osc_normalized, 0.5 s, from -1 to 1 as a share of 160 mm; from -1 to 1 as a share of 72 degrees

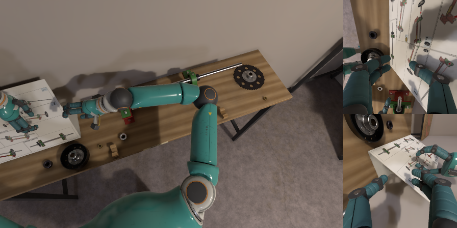R 514 93 183, 29 81 -51, 2 53 85, 51, tips 0 -35 146, 12 33 147, -12 33 146. L 549 254 181, 0 -1 -100, 100 0 0, 40, tips 0 29 145, 12 -28 146, -12 -28 146. Base. Camera 108 -136 841, 39 -16 -91, -35 -94 1

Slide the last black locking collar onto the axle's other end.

[0.000, 0.000, 0.000, 0.000, 0.000, 0.000, 0.18, 0.000, 0.000, 0.000, 0.000, 0.000, 0.000, 0.000, 0.000, 0.000, 0.000, 0.000, 0.000, 0.000, 0.000, 0.000, 0.37, 0.000, 0.000, 0.000, 0.000, 0.000, 0.000, 0.000, 0.000, 0.000, 0.000, 0.086, 0.000]
